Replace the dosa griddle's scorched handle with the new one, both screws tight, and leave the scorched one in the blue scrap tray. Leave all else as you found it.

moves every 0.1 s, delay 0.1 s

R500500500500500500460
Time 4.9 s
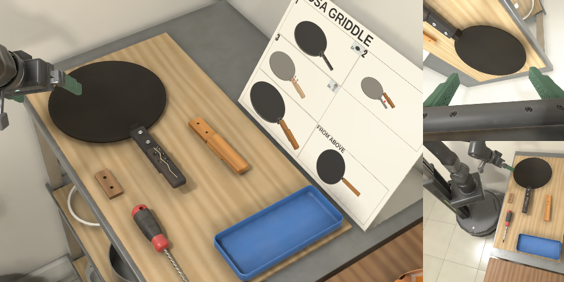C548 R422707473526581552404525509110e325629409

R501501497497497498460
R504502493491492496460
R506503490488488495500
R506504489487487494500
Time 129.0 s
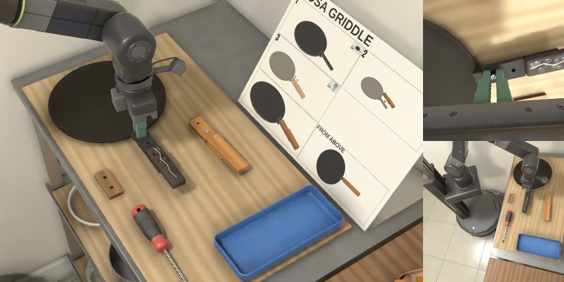C548 R462737477500600500549500413008e393620453

R499499500500444500500
R499500500500444500500
R499500500501444500500
R499500500501444500500
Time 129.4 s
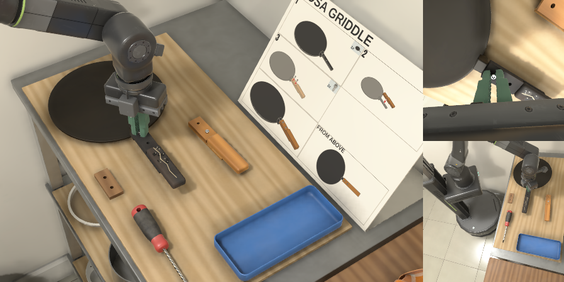C548 R462737477499600500597501476008e394620453

R499500500500444499500
R499500500500444499500
R499500500500444500500
R499500500500444500500
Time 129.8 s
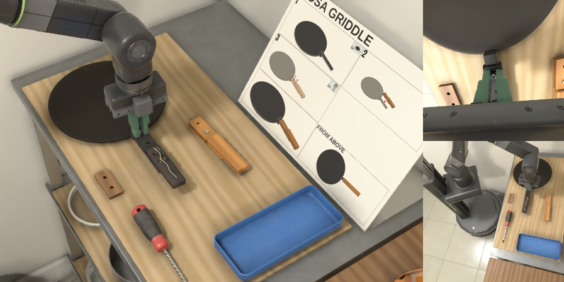C548 R462737477500600500583500555008e393620453

R499500500501444500500
R499500500501444500500
R499500500501444499500
R499500500500447499500
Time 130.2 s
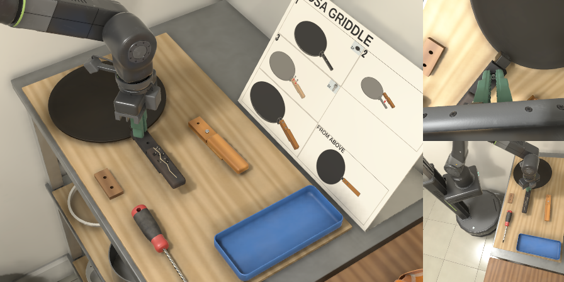C548 R462737477499600500516500599008e394620453

R499500500500459500500
R499500500500474500510
R499500500500487500506
hold
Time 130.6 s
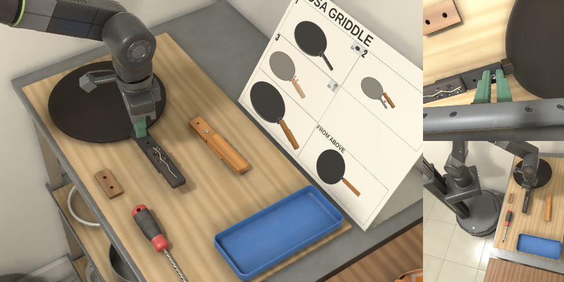C548 R462737477500600500464500593008e394620453

hold
hold
hold
R498499499501504500500
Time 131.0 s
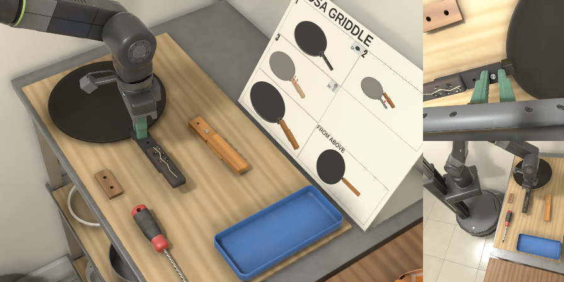C548 R462737477499600500463500593014e394620453

R498499499500523500500
R499499499500544500500
R499499500500554500500
R499499500500556500500
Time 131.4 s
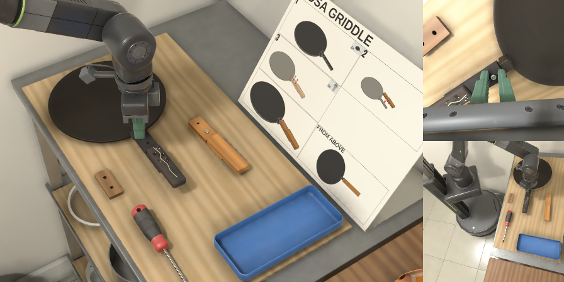C548 R461737477499600500505500600014e394620453

R499499500500556500500
R499499500500556500500
R499499499499556500500
R499499499499556500500
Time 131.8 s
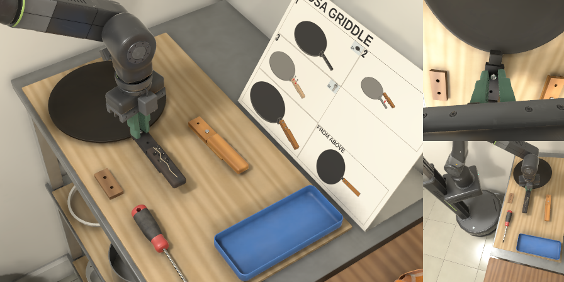C548 R462737477500600501577500564014e393620453

R499499500500556500500
R498499500500556500500
R498499500500556500500
R499500500500556500500
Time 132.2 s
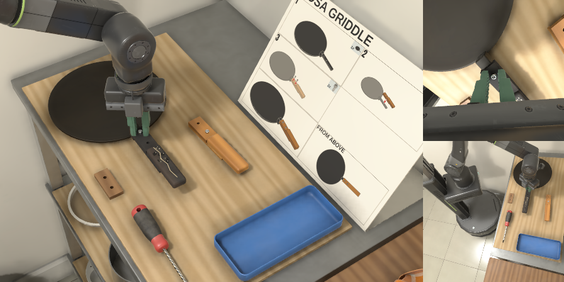C548 R461737477500600500599500487014e393620453

R499500499500556500500
R499499499500556500500
R499499499500556500500
R499499500500556500500
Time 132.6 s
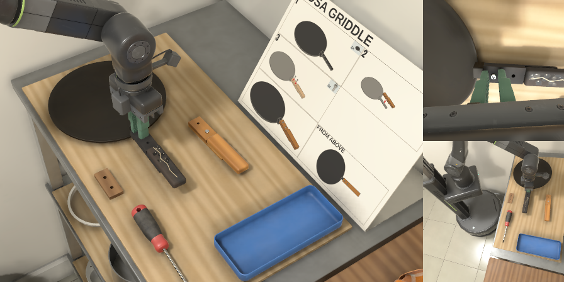C548 R461737477500600500558500419014e393620453

R499499500500556500500
R499499500500555500500
R499499500500555500500
R498499500500556500500
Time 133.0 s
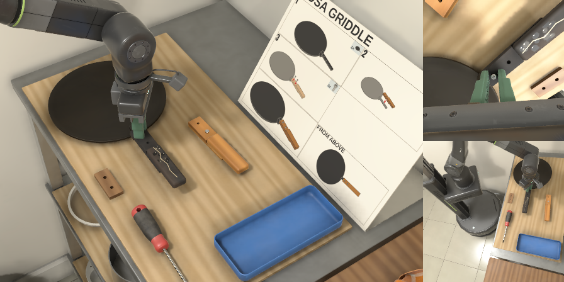C548 R462737477500600500480500402014e393620453

R498499499500556500500
R499499499500556500500
R499499499500556500500
R499500500500556500500
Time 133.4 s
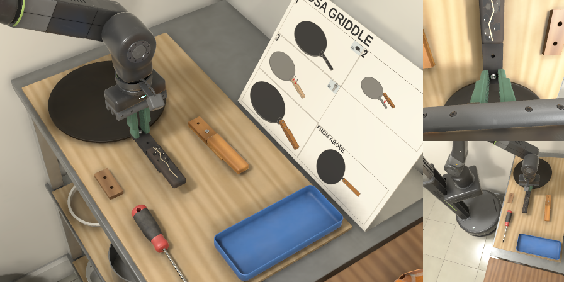C548 R462737477499600500410499457014e393620453

R499500500500556500500
R499499500500556500500
R499499499500556500500
R499499499500554499500
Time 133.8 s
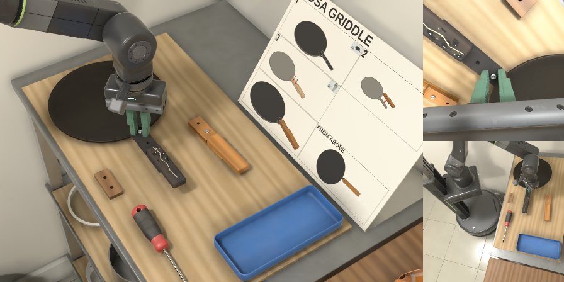C548 R462737477499600500404499527014e394620453

R498499500500541499500
R498499500500526500500
R499499500500513500500
hold
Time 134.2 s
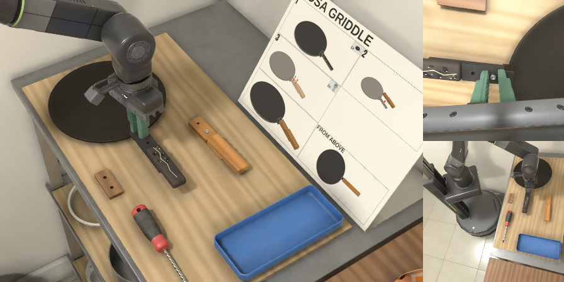C548 R461737477500600500431500572014e393620453

hold
R499499499500500500486
hold
hold
hold
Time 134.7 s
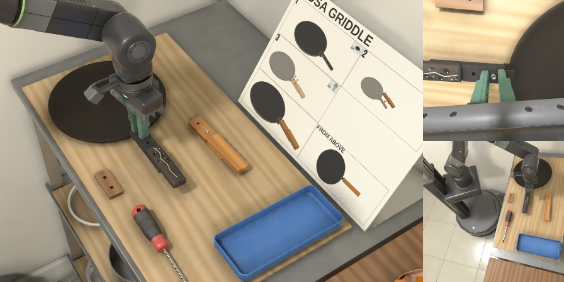C548 R462737477500600500432500574010e393620453

hold
hold
hold
hold
R499499500500477500500
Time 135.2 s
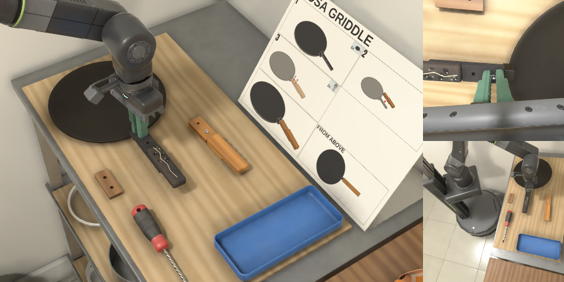C548 R462737477500600500432500574008e393620453

R499499500500454500500
R499499500500444500500
R499499500500444500500
R499499500501444500500
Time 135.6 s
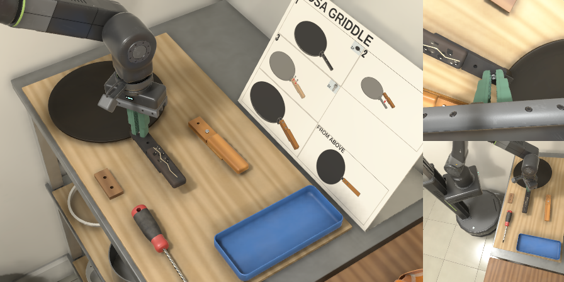C548 R462737477499600500402500519008e394620453

R499499500501444500500
R498499500501444500500
R498500500500444499500
R498500500500444499500
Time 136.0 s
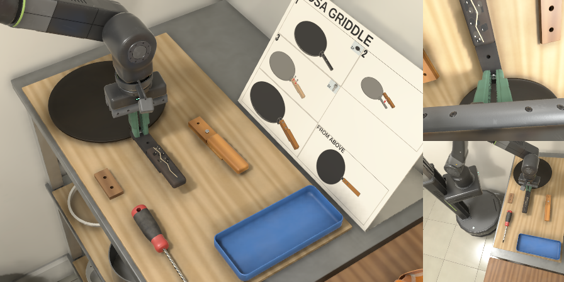C548 R462737477499600500414500449008e394620453

R498500500500444500500
R498500500500444500500
R498500500500444500500
R498500500500444500500
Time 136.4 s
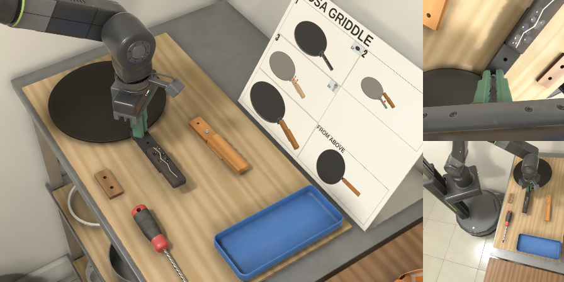C548 R462737477500600500479500402008e393620453

R498500500500444500500
R498500500500444500500
R498500500500444500500
R498500500500444500500
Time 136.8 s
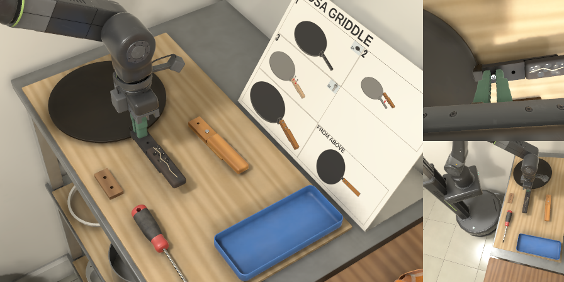C548 R462737477500600500557500418008e393620453

R498500500500445500500
R498500500500445500500
R498500500500444500500
R499500500500444500500
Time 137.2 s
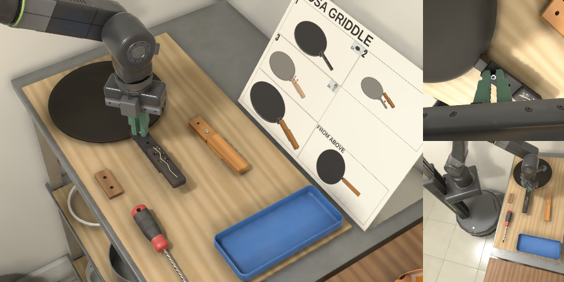C548 R462737477500600500599500486008e393620453

R499500500500444500500
R499500500500444500500
R499500500500444499500
R499500500500444499500
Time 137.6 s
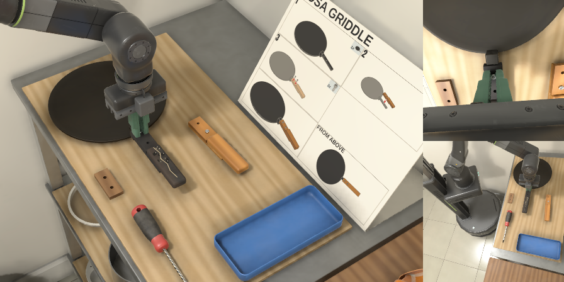C548 R462737477499600500571500571008e393620453

R499500500500444500500
R499500500501444500500
R499500500501446500500
R499500500500459500500
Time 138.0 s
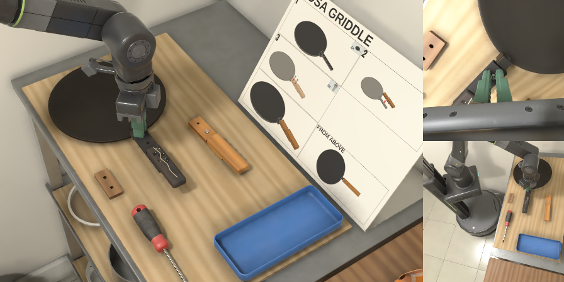C548 R462737477500600500496500600008e393620453

R499500500500474500510
R499500500500487500506
hold
hold
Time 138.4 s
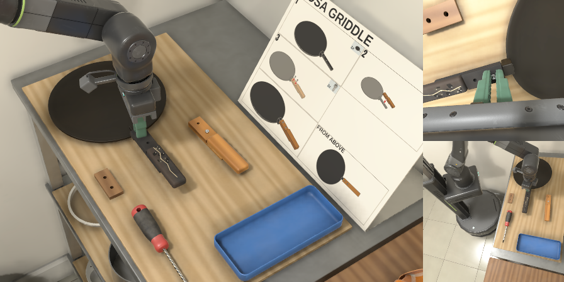C548 R462737477499600500463500593008e393620453

hold
hold
R498499499500504500500
R498499499500523500500
R499499500500543500500
